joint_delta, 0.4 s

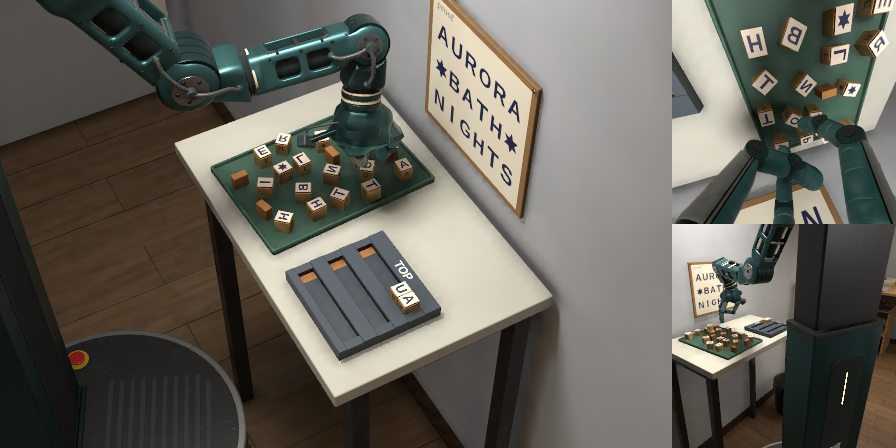R joints -12 25 71 -22 -105 -68, 512 86 81, 7 28 -96, 23 93 29, 40, tips 0 30 106, 24 14 152, -24 14 152. Torso joints 791. Base. Camera 391 -1190 1357, 4 67 -74, 100 -8 -2

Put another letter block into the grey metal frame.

R426524460548450698501t500500500i500500500m500500500 B500500500
